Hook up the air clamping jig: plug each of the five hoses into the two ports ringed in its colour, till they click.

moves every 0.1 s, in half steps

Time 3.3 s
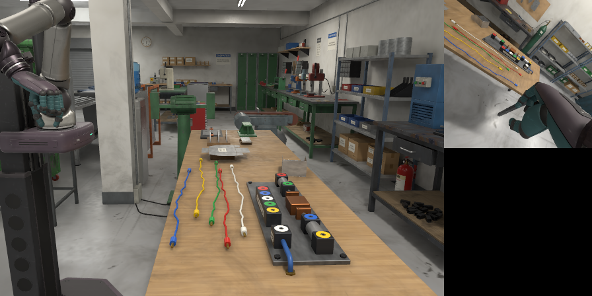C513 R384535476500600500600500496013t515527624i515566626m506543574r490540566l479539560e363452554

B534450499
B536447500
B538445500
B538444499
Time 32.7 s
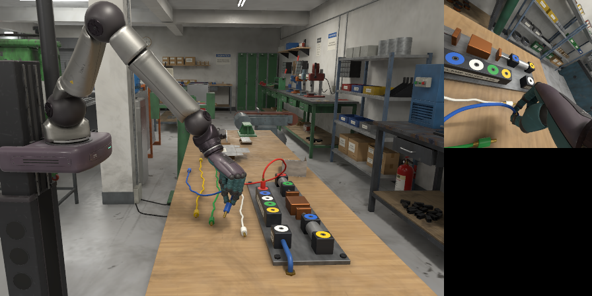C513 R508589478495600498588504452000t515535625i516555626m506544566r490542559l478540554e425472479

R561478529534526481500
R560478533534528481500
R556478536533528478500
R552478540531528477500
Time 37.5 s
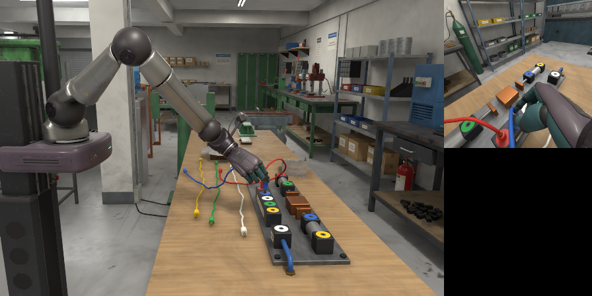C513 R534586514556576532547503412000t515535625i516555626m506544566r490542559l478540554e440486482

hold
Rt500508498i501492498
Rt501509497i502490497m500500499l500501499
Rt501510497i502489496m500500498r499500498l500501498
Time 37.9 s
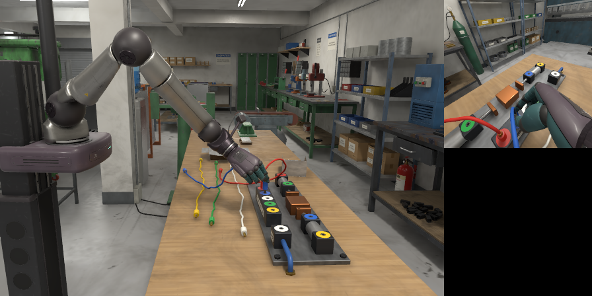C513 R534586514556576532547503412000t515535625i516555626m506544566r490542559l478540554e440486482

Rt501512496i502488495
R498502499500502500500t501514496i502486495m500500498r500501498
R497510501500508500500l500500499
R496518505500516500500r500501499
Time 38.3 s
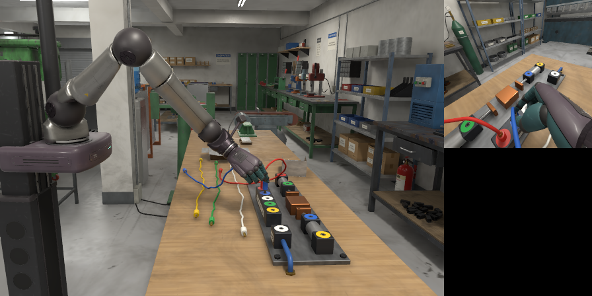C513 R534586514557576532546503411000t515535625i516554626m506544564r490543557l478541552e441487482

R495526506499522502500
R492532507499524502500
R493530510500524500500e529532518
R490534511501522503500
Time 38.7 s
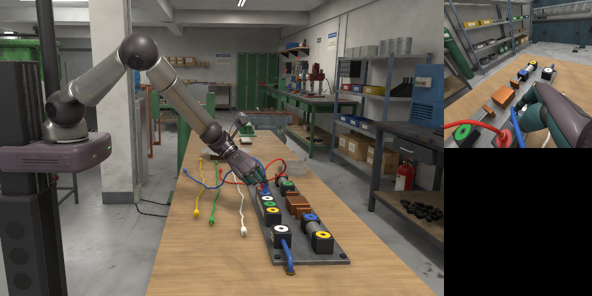C513 R534588514561576523533502406000t516535625i517554626m506544563r490543556l478541551e445490485

R492536512501518503500
R495538511500512504500
R495536511
R495528511502502505500
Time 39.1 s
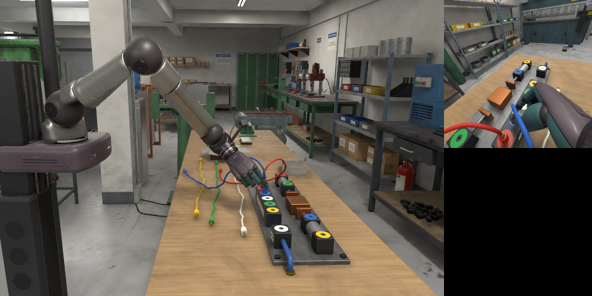C513 R534590514564575517524501403000t517536625i517554626m506544563r490543556l478541551e447492487

hold
hold
hold
R496512505
R498500499m500501499
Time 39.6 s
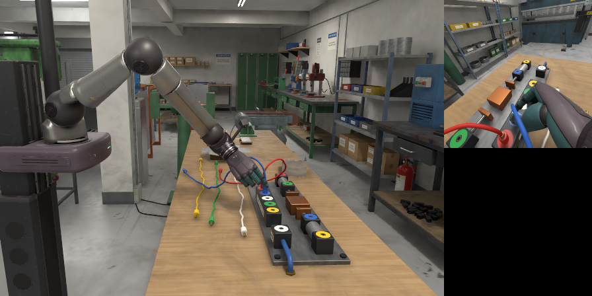C513 R534590514564575517524501403000t517536625i517554626m506544563r490543556l478541551e447492488

R498496499t499508497i501492497m500500502r500499501l501500501
R496494498t498499499i499503499m500499507r500498506l501498503
R482488496t499493499i499511499m500499507r500499506l501498507
R465482490t499491500i498512499m500500504r500499504
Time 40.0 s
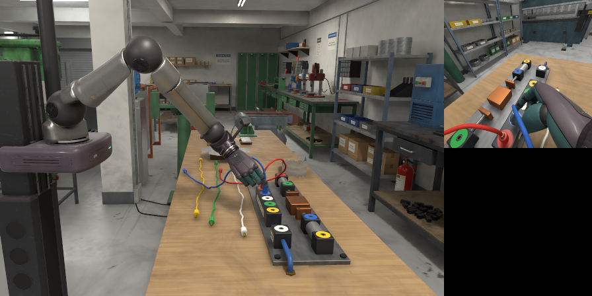C513 R533589514562577518524503403002t515534624i516558625m506544569r490541561l479539555e446490487

R453480478499492506500i499510500m500500502r500500502
R454484467495482515500t500497500i499504500m500500502r500500502l500500502
R464490463492474523500r500500502
R476496467489470528500t500503500m500500503r500499503
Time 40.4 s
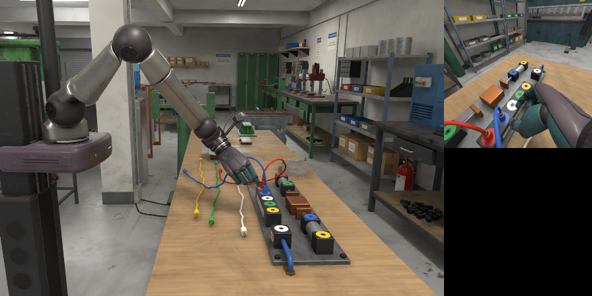C513 R525586509554581520532502405013t515527624i515567625m507544572r490541564l478539559e439483483

R487500472488470530500t501507499i501496499r500499501e474480485
R491502472486468529500t500502500i500497500r500499501
R491502473484468528500t500502499i500497499
R489504473483468527500t500498501i500500501r500500501
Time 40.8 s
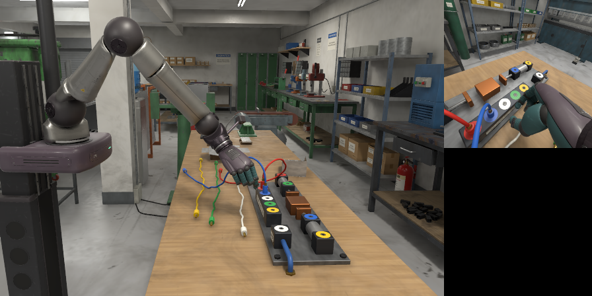C513 R523587504534591522549502413008t515531624i515564625m507544574r490540566l478539559e435480481

R491504473483468527500t500502500i500498500
R492504474481468526500t500507499i501494499m500500498r500501498l501500498
R492504474479468525500t500499500i499500500m500500501r500500501l501500500
R492504474478468523500i500502501r500500501l500500501
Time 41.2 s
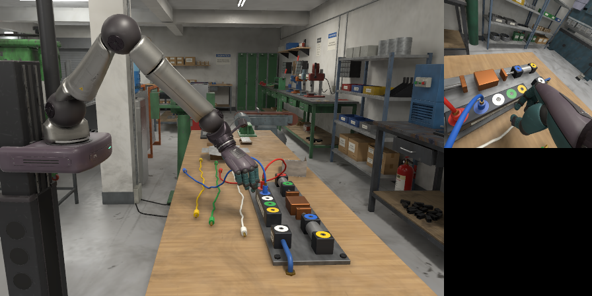C513 R521588500517597517563502423003t515535624i516561624m507544573r490541565l479539558e434478481

R492504474476468522500r500500501
R492506474476468522500
R492506474474468521500t500499500
R492506474474468518500
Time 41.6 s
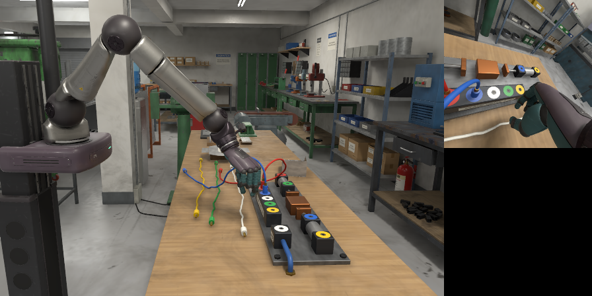C513 R519590494500600503579502438009t515530624i516564626m507544575r490540566l478539560e434479481

R492504474473468516500
R491504476473468516500
R493504477471470515500
R493506477471470515500
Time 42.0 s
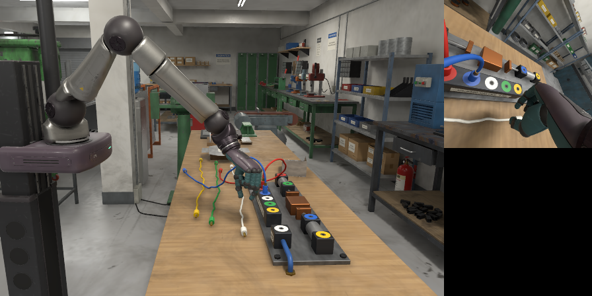C513 R518590489491598484589501455009t515530624i516564626m507544575r490540566l478539560e435479482

R493506477470470512500
R492506474471468510500
R491506476470468508500
R491506476468468507500e506504505
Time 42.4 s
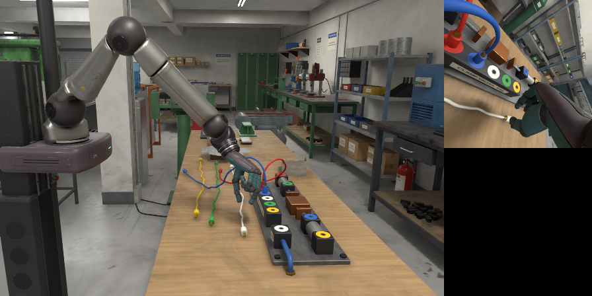C513 R517592484489593464596501473009t515530624i516564626m507544575r490541566l478539560e437479484

R491508476468468507500
R490512475469468505500
R490520475468468502500
R490528480469470501500
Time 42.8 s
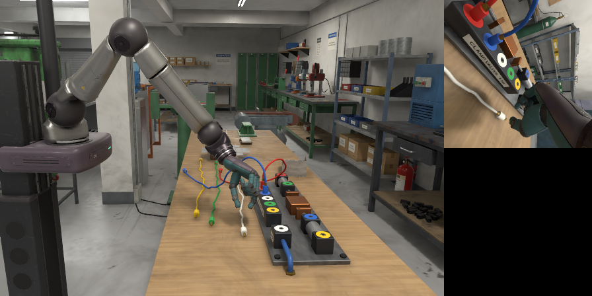C513 R516593479494585447599501490009t515530624i516564626m507544575r490541566l478539560e438480485

R493538488476478500500
R495542496487486500500
R496532498
R496516498498498499500
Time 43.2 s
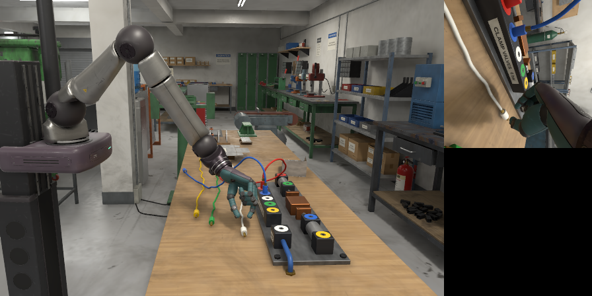C513 R515600476501577436600501503009t515530624i516564626m507544575r490541566l478539560e441485485

hold
hold
hold
R500520500
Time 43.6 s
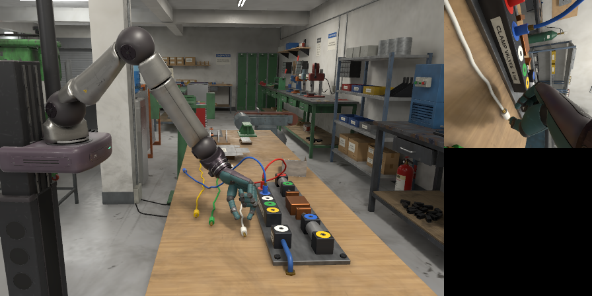C513 R515601476502577436600500503009t515530624i516564626m507544575r490541566l478539560e442485485

R499540502
R497546501
R497534501498502499500t500504500i500494500e517532492
R498518499
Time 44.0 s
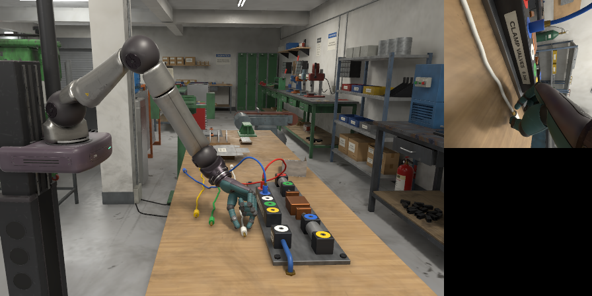C513 R515607476502576436600500503008t515530624i516563626m507544575r490541566l478539560e445491484

R498510499t500504500i501493499
Rt500504500i501493499
Ri501494500
Rt500502500i500498500
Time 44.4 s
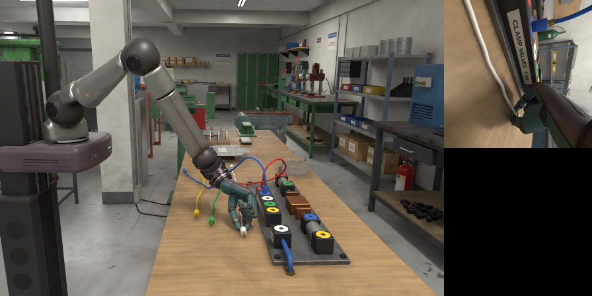C513 R515609476502576435600500502000t515534625i516556626m507544575r490541566l478539560e445492484

Rt500503499i500497498m500500499l501500499
Rt500508497i501493496m500500497r500500497l501500498
Rt501509497i502491496l501500497
Rt500506498i501494498m500500497r500500497
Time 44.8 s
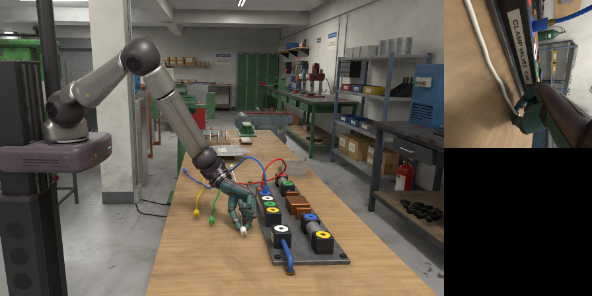C513 R515609476501576435600500502000t515536624i516555625m507544572r490540564l479539557e446492484

R497496501t500504499i501495499m500500497r500500497l500500497
R497482501502500501500m500500497r500500497
R499462502504502500500m500500497l500501498
R503446504515510501500m500500497r500501498
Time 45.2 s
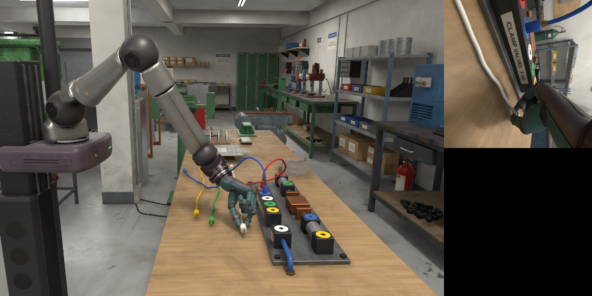C513 R515605476501577437600500502000t515535624i516555625m507544568r490540561l479540555e444490484

R506442507527518499500
R509446509536526499500
R509452513538528498500e469470485
R512458517539528497500
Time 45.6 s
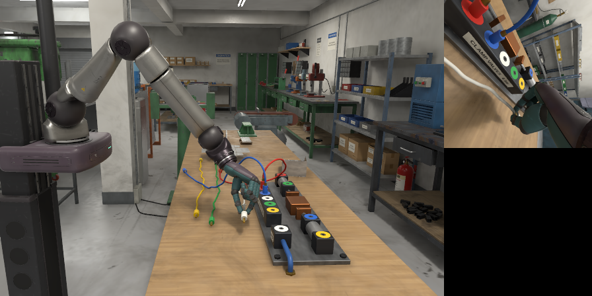C513 R517596479493589455599501486000t515535624i517555625m507544567r490541560l479540554e439482483

R511462519537528496500
R511462519538528494500
R511462519537528493500
R508464520537528491500
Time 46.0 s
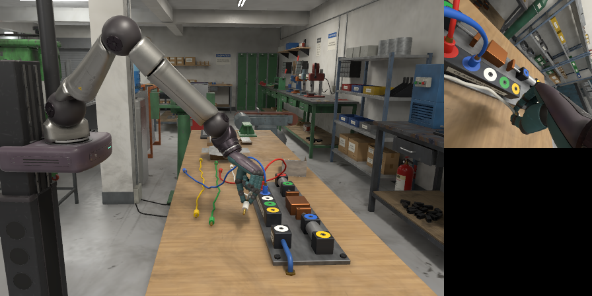C513 R519590483490597478595503470000t515535624i517555625m507544567r490541560l479540554e434479480

R509464518536528489500
R508464520537528487500
R508466520535528486500
R508466520534528485500
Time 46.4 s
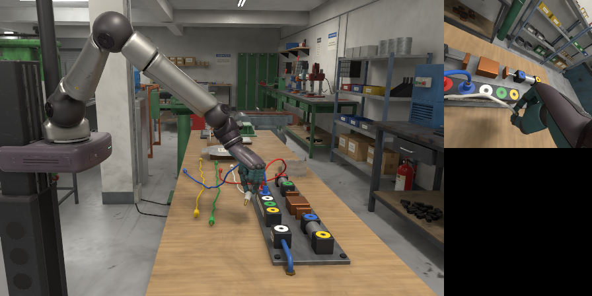C513 R521585487495600499590504456000t515535624i517555625m507544567r490541560l479540554e430478477

R508466521535528483500
R507468519533528482500
R508468521532528480500
R509470522532528480500
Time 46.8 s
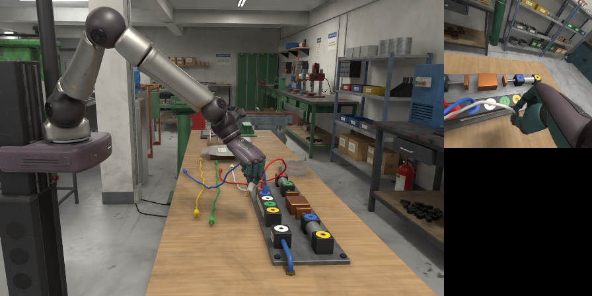C513 R523579492510597521580505440000t515535624i517555625m507544567r490541560l479540554e426475475

R511472523531528477500
R511474523529528476500
R513480524529528476500
R519488525527528475500e505504503
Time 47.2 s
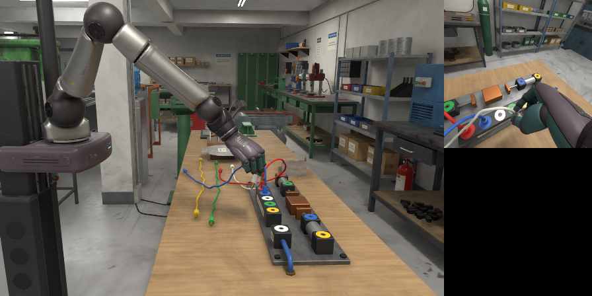C513 R527574497528589535569507428000t515535624i517555625m507544567r490541560l479540554e425472478

R524500520525530474500e512524484
R523514513524530472500
R523524508525530470500
R522524506524530469500
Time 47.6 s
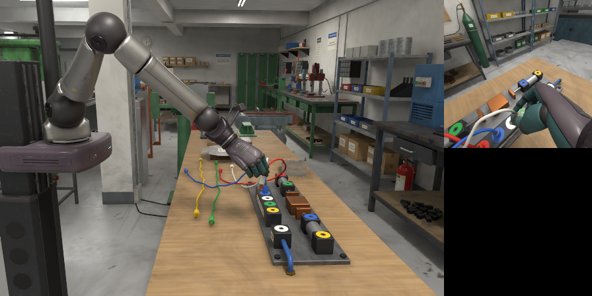C513 R531576499546579540558507419000t515535624i517555625m507544567r490541560l479540554e427479472

R523520508524530469500
R513508515522530468500
R501504516519528469500
R496512514513518477500
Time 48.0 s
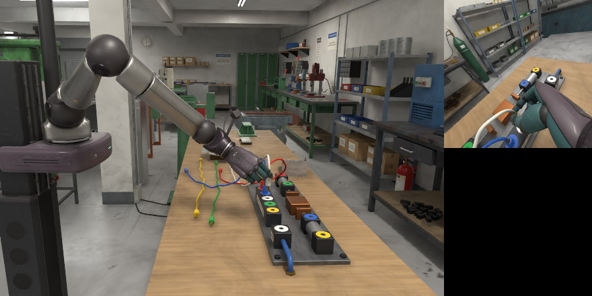C513 R535578502569561539543509410000t515535624i517555625m507544567r490541560l479540554e430492463

R497528507506510487500
R499526502
hold
hold
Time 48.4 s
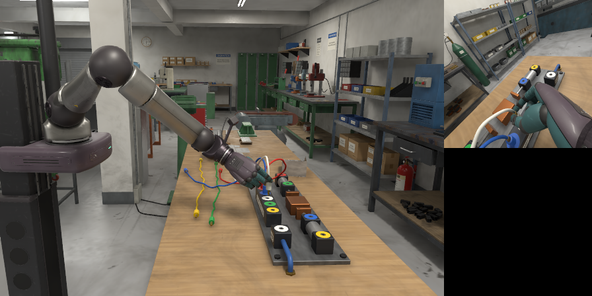C513 R535582502572558538541510409000t515535624i517555625m507544567r490541560l479540554e432499461

R496500500
hold
hold
hold
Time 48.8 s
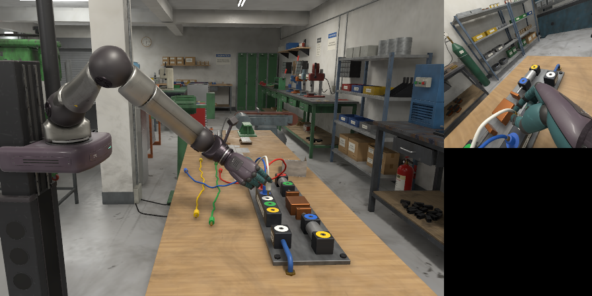C513 R535582502572558538541509409000t515535624i517555625m507544567r490541560l479540554e432499461

R498502499498500504500
R498504499497500505500
R497508501
R497510501
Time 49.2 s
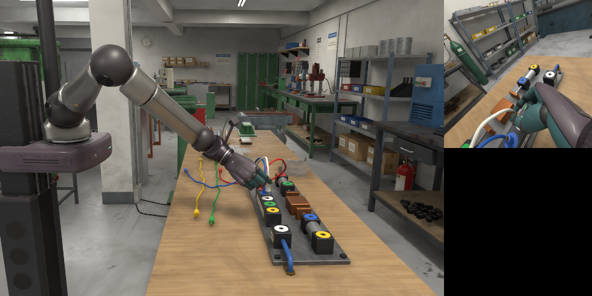C513 R535584502570560537540509409000t515535624i517555625m507544567r490541560l479540554e432498462

R497514501
R497514501
R496516503500506500500e511520501
R496516503500510500500e515522505
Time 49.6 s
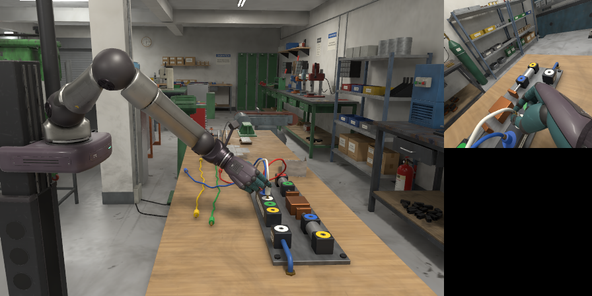C513 R534586502571560537540509409000t515535624i517555625m507544567r490541560l479540554e434500462

R496518505500516500500e522522510
R495522506499518502500t500506498i500494498l500500499e524522514
R494526508499518502500t500507498i500493498m500500499r500501499l500501499e527524517
R496524509500518500500t500508497i501492497m500501498r500501498l500501498
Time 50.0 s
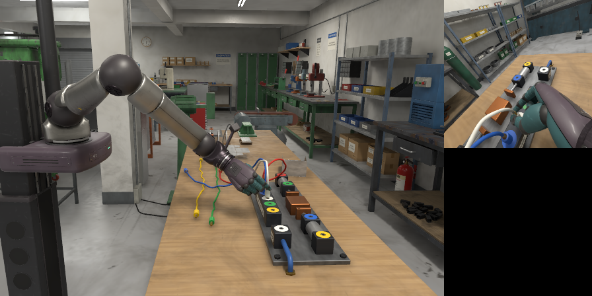C513 R534589502575560528529509405000t516535624i516554625m507544566r490542559l479541553e437504464

R493528510500518500500t501510497i502492497m500501497
R492532512501518503500t501511497i502491497r499501498l500501498
R492534512501514503500t500512497i501491497m500500498r499501498
R494528513501510503500
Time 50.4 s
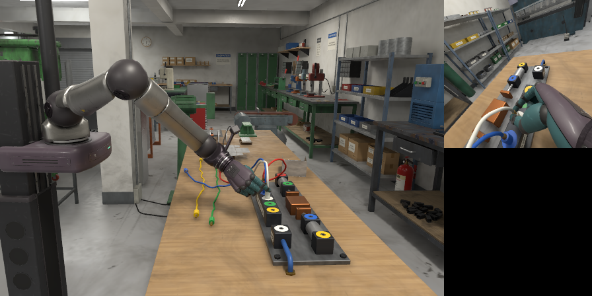C513 R534590503578559520519508402000t517536624i518555625m507545563r490543557l478542551e441507467

hold
R496528509502502505500
hold
hold
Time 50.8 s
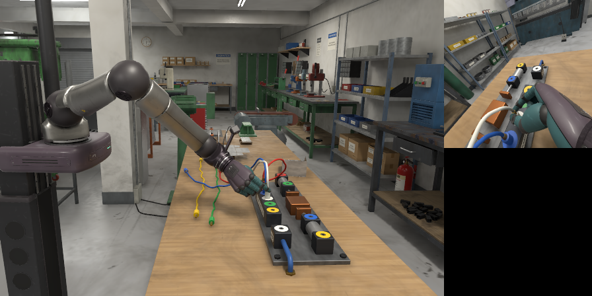C513 R534590503579559518517508402000t517536624i518555625m507545563r490543556l478542551e442507468

hold
hold
hold
hold
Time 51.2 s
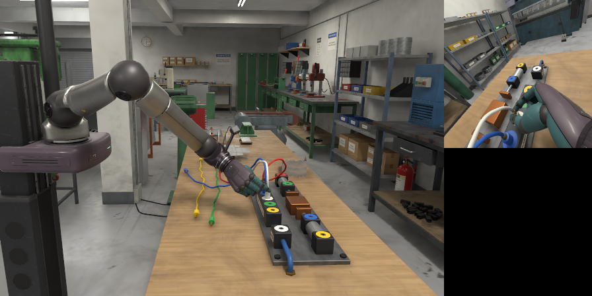C513 R534590503579559518517508402000t517536624i518555625m507545563r490543556l478542551e442507468

hold
R496512505
R497498501i500489496
R498496499t499506498i500494497m500500502r500499502l501499501
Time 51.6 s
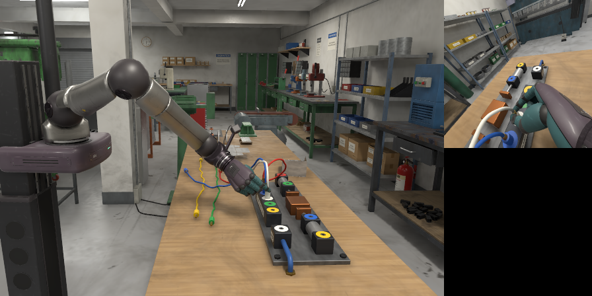C513 R534590503578560519517508402000t516536624i517555625m507545563r490543556l478542551e441506468

R494494499t499498499i499504499m500501505r501497504l501499503
R478492496t499492500i498510500m499499510r500499506l501498504
R460486492t499491500i498511500r500499504l501498507
R439480484499496506500t500493501m500498504r500500503
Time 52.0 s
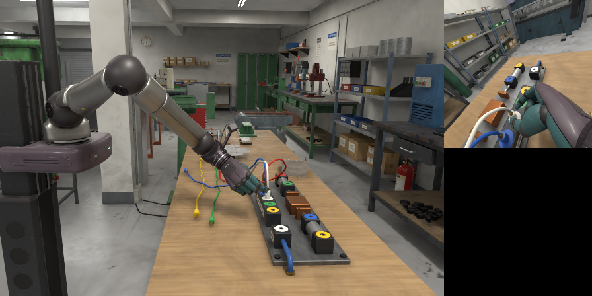C513 R531589502577561519518509402009t515530624i515563625m506544572r490541562l479540556e439504467

R427476481497490512500m500500502r500500502l500499504e449452472
R436478481494480522500i500501500r500500502
R454482485492474527500t500502500r500500503
R469486490490470531500t500507499i500497500r500500501l500500499
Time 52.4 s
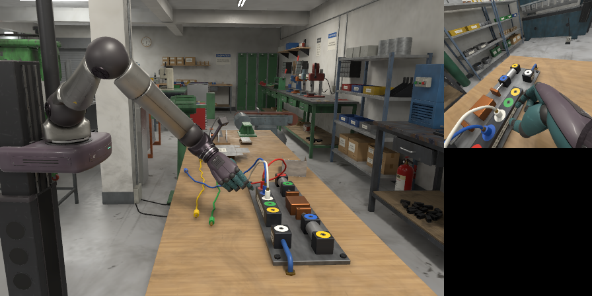C513 R519585499566571525528508404013t515528624i515567625m506544574r490540565l479539560e430494463

R477488493487468532500t500502500r500500501l500501500
R478490494486468533500t500503499
R478490494485470533500t500498500i500501500
R478490494483470532500t500503499i500497499l500500499e482454525
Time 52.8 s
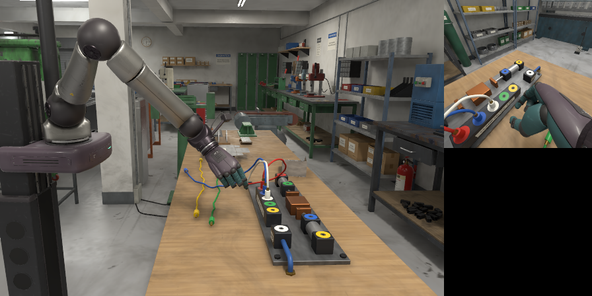C513 R515584498545585529544507411009t515530624i515565625m506544574r490540566l478540560e425483466

R478490496481468531500t501507498i501493498m500500497r500500497l500500498
R478492496479468530500t501510497i501490497l501500497
R477494498479468530500t501508498i501493498m500500497r500500497
R476496500478470527500t499493502i499506502m500500502r500500502l500500501
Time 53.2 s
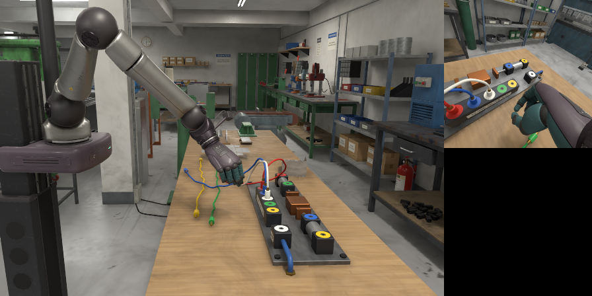C513 R510583497523594524560506420000t516540621i517556622m506544571r490540563l479540557e422476471

R477498498476470526500t499490503m500499503r500500502
R477498498475470526500
R476500500473470525500m500500501r500500502l500500501
R475500501473470525500
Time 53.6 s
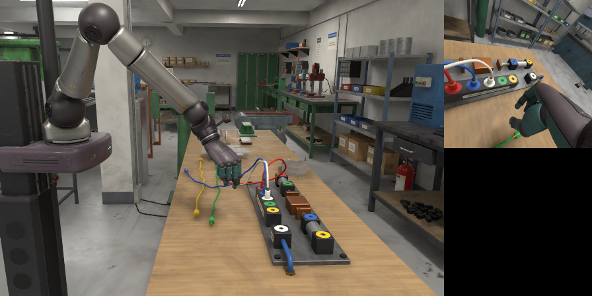C513 R505584496504599511573505431009t515530624i515564625m506543574r490540566l478539559e423473474

R475500501472470522500r500500501
R475500501470470521500
R473504501471470519500
R475506501469470519500
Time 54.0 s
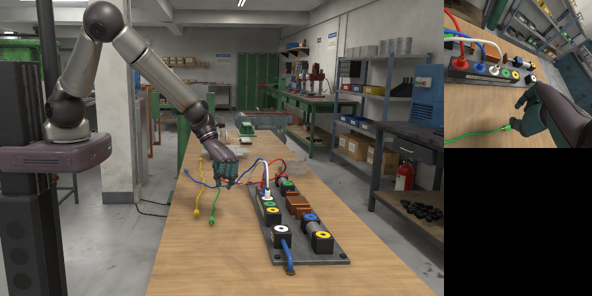C513 R501584496491599493584504445010t515529624i515564625m506544574r490540566l478539559e424471478

R474506499467470518500e515500516
R476508500466470515500
R476512500467470513500
R478516500467470513500
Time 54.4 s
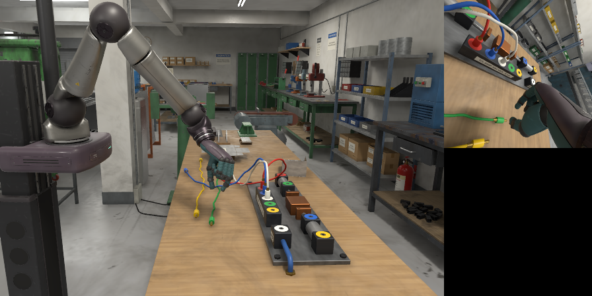C513 R496586494485594470592502462010t515529624i515564625m506544574r490540566l478539559e427471482

R479518499465470512500
R482522500464470510500
R485526499465470508500
R487528500464470505500
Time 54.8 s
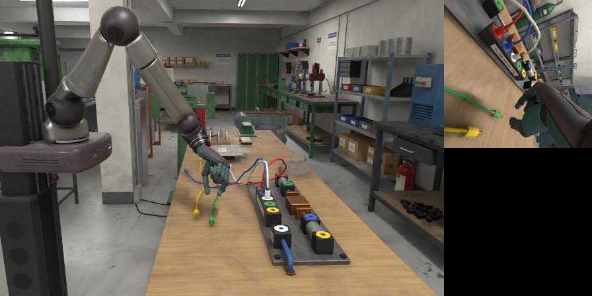C513 R494590494487585448598502479010t515529624i515564625m506544574r490540566l478539559e432473486

R489530499465470503500
R489534499463470503500
R491538500464472501500
R493544501473480501500e548550516
